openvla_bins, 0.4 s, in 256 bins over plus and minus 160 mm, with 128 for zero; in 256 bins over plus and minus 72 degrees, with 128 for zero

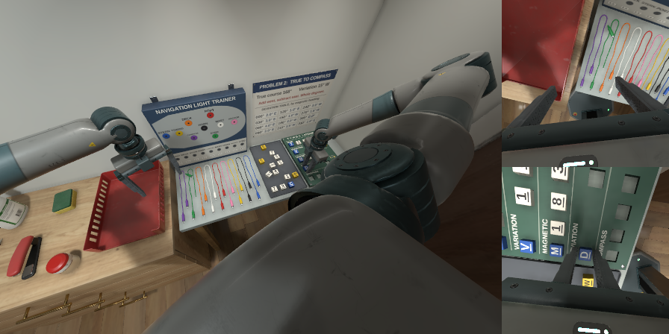R 294 3 881, 0 58 81, 30 78 -55, 34. L -327 52 609, 0 58 81, 74 -55 39, 128. Base. Camera 748, 0 -58 -81

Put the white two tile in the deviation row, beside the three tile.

128 125 123 128 128 128 79 128 128 128 128 128 128 255 128 128 128
